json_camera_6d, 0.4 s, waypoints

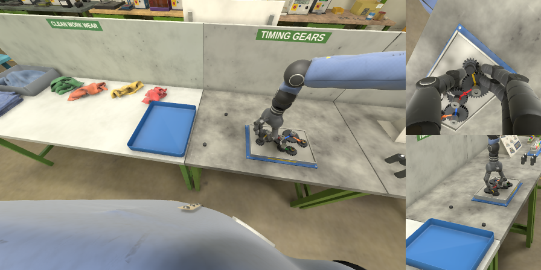R 337 -2 761, 0 61 80, -43 -72 55, 31, tips 0 -28 176, 15 26 178, -15 26 178. Base. Camera 716, -1 -59 -81
{"arm": {"position": [0.337, -0.002, 0.761], "rotation": [-0.902, 0.341, -0.263, -0.431, -0.718, 0.546], "gripper": 0.031, "thumb": [0.000, -0.028, 0.176], "index": [0.015, 0.026, 0.178], "middle": [-0.015, 0.026, 0.178]}, "base": [0.000, 0.000, 0.000]}

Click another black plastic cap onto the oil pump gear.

{"arm": {"position": [0.249, -0.107, 0.849], "rotation": [-0.951, 0.252, -0.180, -0.310, -0.763, 0.568], "gripper": 0.031, "thumb": [0.000, -0.028, 0.176], "index": [0.015, 0.026, 0.178], "middle": [-0.015, 0.026, 0.178]}, "base": [0.000, 0.000, 0.000]}
